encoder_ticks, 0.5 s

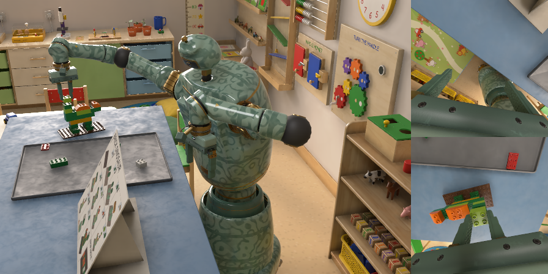R joints 147 70 -114 76 -129 133 -130, 519 -533 175, 0 2 -100, 100 -8 0, 31. L joints 162 70 -118 131 158 -119 98, 393 299 163, 0 0 -100, 0 -100 0, 110. Torso joints 154. Base. Camera 1141 1390 893, -52 -74 -43, -82 58 0
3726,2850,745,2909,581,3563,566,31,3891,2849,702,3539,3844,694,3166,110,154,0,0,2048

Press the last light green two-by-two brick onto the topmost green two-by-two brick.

3715,2851,746,2912,580,3550,571,21,3891,2849,702,3539,3844,694,3167,110,154,0,0,2048
